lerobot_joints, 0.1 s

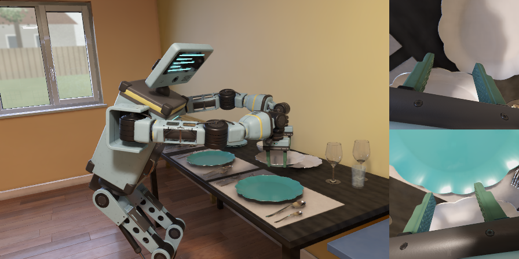R joints 112 -1 -77 46 -104 91 146, 642 -5 100, 2 6 -100, -98 17 -1, 59. L joints 128 22 -115 49 -67 78 104, 678 244 102, 0 -5 -100, 99 -16 0, 59. Torso joints 361. Base. Camera 590 -1390 566, -22 95 -21, 98 21 -7
{"right_j1.pos": 112.5, "right_j2.pos": -1.1, "right_j3.pos": -76.5, "right_j4.pos": 46.2, "right_j5.pos": -103.6, "right_j6.pos": 91.0, "right_j7.pos": 145.8, "right_grip.pos": 53, "left_j1.pos": 128.0, "left_j2.pos": 21.9, "left_j3.pos": -114.7, "left_j4.pos": 49.4, "left_j5.pos": -67.4, "left_j6.pos": 77.5, "left_j7.pos": 104.3, "left_grip.pos": 53, "t1.pos": 361.0, "forward.pos": 0.0, "left.pos": 0.0, "turn_left.pos": 0.0}

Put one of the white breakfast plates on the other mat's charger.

{"right_j1.pos": 111.7, "right_j2.pos": 2.3, "right_j3.pos": -75.7, "right_j4.pos": 51.7, "right_j5.pos": -102.7, "right_j6.pos": 90.4, "right_j7.pos": 146.2, "right_grip.pos": 53, "left_j1.pos": 128.3, "left_j2.pos": 21.2, "left_j3.pos": -113.9, "left_j4.pos": 52.3, "left_j5.pos": -66.4, "left_j6.pos": 76.7, "left_j7.pos": 107.5, "left_grip.pos": 53, "t1.pos": 361.1, "forward.pos": 0.1, "left.pos": 0.0, "turn_left.pos": 0.0}
